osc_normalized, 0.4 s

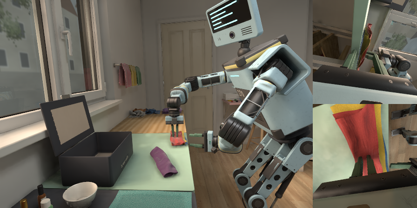R 520 -4 27, 0 7 -100, -100 0 0, 13. L 423 72 19, 97 -24 -1, 1 0 100, 48. Base. Camera 479 1142 389, 13 -98 -14, -99 -12 -5

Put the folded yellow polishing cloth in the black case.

[-0.073, 0.001, -0.020, 0.000, 0.000, 0.000, 0.77, 0.000, 0.000, 0.000, 0.000, 0.000, 0.000, 0.12, 0.000, 0.000, 0.000]
